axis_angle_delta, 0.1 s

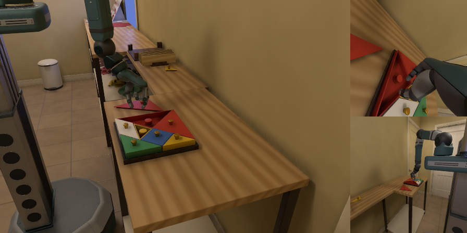R 421 -319 94, -12 -21 -97, 92 -40 -3, 15, tips 15 25 124, 15 69 126, 6 43 74. Base. Camera 255 -1203 532, 30 82 -48, 94 -34 -1

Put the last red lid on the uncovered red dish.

position: 1.9 5.7 -0.1; rotation: -0.23 0.11 0.97 11.7; gripper: 1.6; thumb: 0.0 0.0 0.0; index: 0.0 0.0 0.0; middle: 0.0 0.0 0.1
base: 0.0 0.0 0.0
